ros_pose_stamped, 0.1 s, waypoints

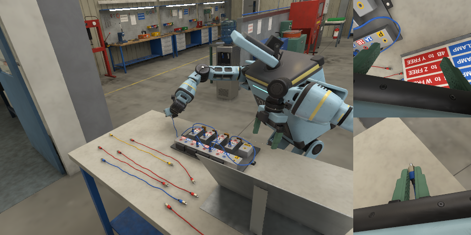R 631 -343 61, 16 -79 -59, -98 -20 1, 11. L 372 336 208, 20 0 -98, 0 100 0, 110. Base. Camera 841 937 686, -18 -87 -45, -96 24 -10
right_pose: {position: {x: 0.6309, y: -0.3434, z: 0.0614}, orientation: {x: 0.692, y: -0.563, z: 0.348, w: 0.288}}
right_gripper: {position: 0.0106}
left_pose: {position: {x: 0.3717, y: 0.3357, z: 0.2077}, orientation: {x: 0.000, y: 0.995, z: 0.002, w: 0.098}}
left_gripper: {position: 0.1100}
base: {forward: 0.0000, left: 0.0000, turn_left: 0.000}

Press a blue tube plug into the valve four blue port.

right_pose: {position: {x: 0.6317, y: -0.3159, z: 0.1505}, orientation: {x: 0.725, y: -0.609, z: 0.250, w: 0.201}}
right_gripper: {position: 0.0000}
left_pose: {position: {x: 0.3713, y: 0.3352, z: 0.2075}, orientation: {x: -0.001, y: 0.996, z: 0.003, w: 0.090}}
base: {forward: 0.0002, left: -0.0002, turn_left: 0.000}
